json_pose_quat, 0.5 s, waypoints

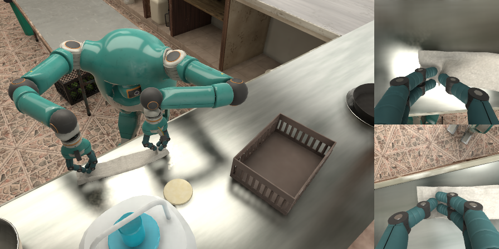R 567 -7 29, -1 0 -100, -57 82 0, 0, tips 0 -7 145, 12 6 146, -12 7 146. L 428 217 28, -1 0 -100, 58 -81 -1, 2, tips 0 12 145, 12 -7 146, -12 -8 146. Camera 1063 426 816, -69 -11 -71, -15 99 0
{"right": {"position": [0.567, -0.007, 0.029], "rotation": [0.005, 0.300, -0.954, 0.000], "gripper": 0.000, "thumb": [0.000, -0.007, 0.145], "index": [0.012, 0.006, 0.146], "middle": [-0.012, 0.007, 0.146]}, "left": {"position": [0.428, 0.217, 0.028], "rotation": [0.002, -0.952, -0.305, 0.004], "gripper": 0.002, "thumb": [0.000, 0.012, 0.145], "index": [0.012, -0.007, 0.146], "middle": [-0.012, -0.008, 0.146]}}

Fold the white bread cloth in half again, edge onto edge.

{"right": {"gripper": 0.021, "thumb": [0.000, -0.019, 0.146], "index": [0.012, 0.018, 0.146], "middle": [-0.012, 0.018, 0.147]}, "left": {"gripper": 0.025, "thumb": [0.000, 0.022, 0.146], "index": [0.012, -0.020, 0.147], "middle": [-0.012, -0.021, 0.147]}}
